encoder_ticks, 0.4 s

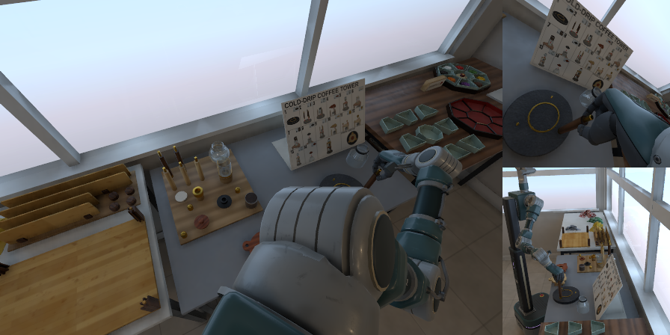R joints -37 16 97 79 60 -68 -41, -89 -679 168, 2 -1 -100, 58 -82 2, 6, tips 15 33 124, 15 62 125, 6 45 63, -10 43 56, -22 42 51. Torso joints 810. Base. Head -61 53. Camera 83 -71 804, 29 -53 -80, -88 -48 0
1628,2229,3154,2944,2726,1275,1580,6,15,33,124,15,62,125,6,45,63,-10,43,56,-22,42,51,810,0,0,2048,1350,2649

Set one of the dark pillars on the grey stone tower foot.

1628,2229,3153,2944,2726,1275,1580,12,9,30,124,21,66,125,6,45,65,-10,42,58,-22,41,53,810,0,0,2048,1351,2648
